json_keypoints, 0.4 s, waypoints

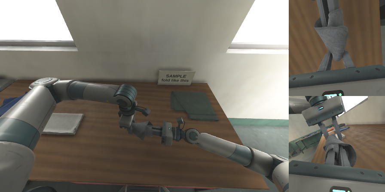R 404 36 916, 16 99 -7, 86 -17 -49, 12. L 410 82 898, 0 0 -100, -99 16 0, 32. Base. Head 2 46. Camera 135 2 1446, 69 2 -72, 4 -100 0
{"right": {"points": [385.0, -81.9, 924.1, 390.3, 39.1, 923.6, 417.6, 33.6, 908.0]}, "left": {"points": [410.4, 82.0, 1018.4, 384.2, 86.4, 898.5, 436.0, 78.1, 898.3]}, "base": [0.0, 0.0, 0.000], "head": [0.035, 0.803]}

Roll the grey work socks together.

{"right": {"points": [385.1, -80.9, 925.1, 390.5, 40.1, 924.5, 418.0, 34.5, 908.8]}, "left": {"points": [410.0, 83.3, 1018.9, 387.0, 85.4, 898.8, 433.2, 78.2, 899.0]}, "base": [0.1, -0.1, 0.000], "head": [0.038, 0.804]}
